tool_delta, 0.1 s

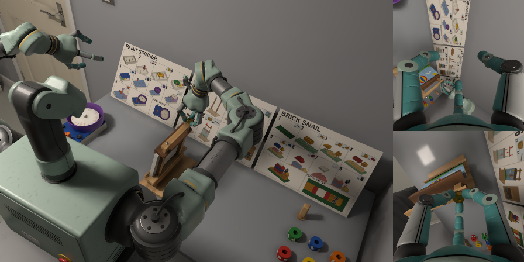R 30 831 912, -18 98 11, 98 18 2, 18, tips 0 -16 146, 15 7 146, -14 10 146. L -334 627 1000, 50 58 65, -19 -66 73, 82, tips 0 49 147, 42 -24 147, -42 -24 147. Camera 1129, 5 70 71, 100 -7 0

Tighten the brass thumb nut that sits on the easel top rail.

R500499500500500568486t500513494i483493491m513487491 L500500500500500500499t500501500i500500500m500500500
